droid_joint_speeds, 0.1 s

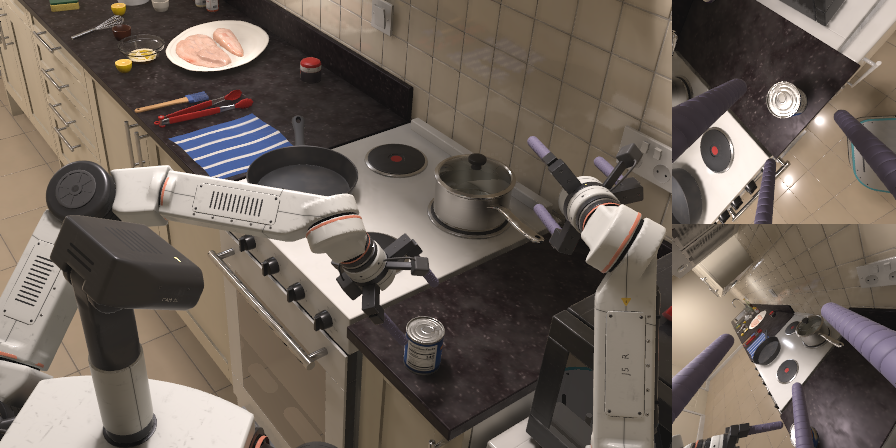R joints 143 97 94 103 83 79 -36, 507 -535 1321, 94 28 -18, 31 -93 19, 116. L joints 124 -4 93 90 81 76 -9, 443 -320 1065, 29 -45 -84, -96 -13 -26, 116. Torso joints 588. Camera -578 -382 1977, 79 14 -59, 18 -98 2

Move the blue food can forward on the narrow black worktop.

done
